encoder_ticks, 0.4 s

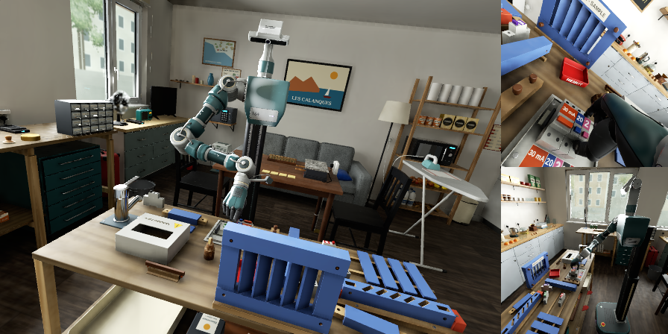R joints 34 30 -73 102 4 -80 84, 480 -47 65, 1 -1 -100, 97 -22 1, 26, tips 14 17 124, 14 71 125, 6 45 63, -10 43 56, -22 41 51. Torso joints 897. Base. Camera 1298 -55 546, -96 4 -29, -1 99 14
2432,2393,1222,3211,2089,1136,3002,26,14,17,124,14,71,125,6,45,63,-10,43,56,-22,41,51,897,0,0,2048

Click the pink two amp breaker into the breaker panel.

2433,2389,1209,3198,2086,1142,3010,11,17,35,121,18,56,122,6,45,63,-10,43,56,-21,41,51,895,0,0,2048
